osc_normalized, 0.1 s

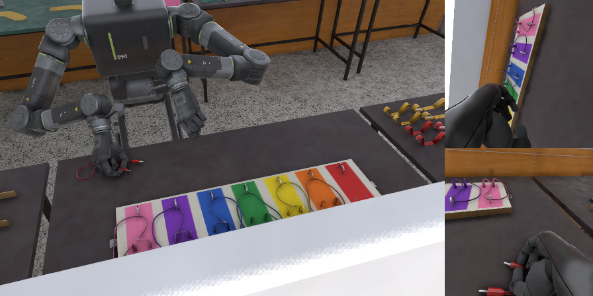R 507 -95 -2, 22 45 -86, 84 -54 -7, 0, tips 18 35 106, 19 56 107, 6 43 72, -10 40 63, -21 39 57. L 509 158 104, 16 52 -84, -96 29 0, 14, tips 18 -27 107, 17 -67 108, 7 -43 74, -10 -40 66, -22 -39 60. Base. Camera 1336 13 748, -74 19 -65, 26 97 -1

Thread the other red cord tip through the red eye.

[0.000, 0.000, 0.000, 0.000, 0.000, 0.000, 1.00, 0.000, 0.000, 0.000, 0.000, 0.008, 0.004, 0.000, 0.000, -0.008, 0.000, 0.000, -0.008, 0.004, 0.001, -0.008, 0.000, 0.000, 0.000, 0.000, 0.000, 0.000, 0.72, 0.000, 0.000, 0.000, 0.000, 0.000, 0.000, 0.000, 0.000, 0.000, 0.000, 0.000, 0.000, 0.000, 0.000, 0.000, 0.000, 0.000, 0.000]
